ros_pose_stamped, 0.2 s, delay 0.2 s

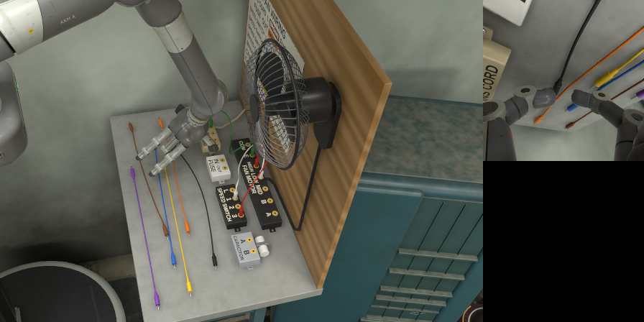R 550 152 25, -24 31 -92, -89 -44 9, 19, tips 0 -22 158, 30 125 157, 0 20 160, -30 125 157. Base. Camera 222 -960 1211, 30 61 -73, 93 -37 7
pose: {position: {x: 0.5498, y: 0.1522, z: 0.0248}, orientation: {x: -0.826, y: 0.525, z: 0.191, w: 0.068}}
gripper: {position: 0.0191}
thumb: {thumb_x: 0.0000, thumb_y: -0.0220, thumb_z: 0.1580}
index: {index_x: 0.0303, index_y: 0.1248, index_z: 0.1569}
middle: {middle_x: 0.0000, middle_y: 0.0204, middle_z: 0.1603}
ring: {ring_x: -0.0303, ring_y: 0.1247, ring_z: 0.1569}
base: {forward: 0.0000, left: 0.0000, turn_left: 0.000}

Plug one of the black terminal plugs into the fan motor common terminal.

pose: {position: {x: 0.5496, y: 0.1526, z: 0.0085}, orientation: {x: -0.832, y: 0.517, z: 0.191, w: 0.067}}
gripper: {position: 0.0189}
thumb: {thumb_x: 0.0000, thumb_y: -0.0227, thumb_z: 0.1587}
index: {index_x: 0.0303, index_y: 0.1241, index_z: 0.1574}
middle: {middle_x: 0.0000, middle_y: 0.0203, middle_z: 0.1603}
ring: {ring_x: -0.0303, ring_y: 0.1246, ring_z: 0.1570}
